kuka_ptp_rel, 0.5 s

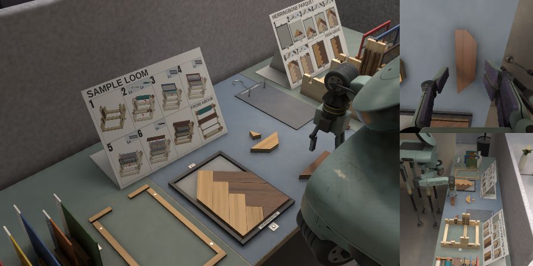R joints 119 100 -74 121 -73 99 89, 438 -332 892, -1 0 -100, -100 -8 1, 63. Torso joints 586. Base. Camera 16 565 1677, 58 -54 -62, -68 -73 0

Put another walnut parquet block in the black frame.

PTP_REL {A1 0.41, A2 -2.35, A3 -4.29, A4 2.16, A5 -4.43, A6 -3.03, A7 0.99}
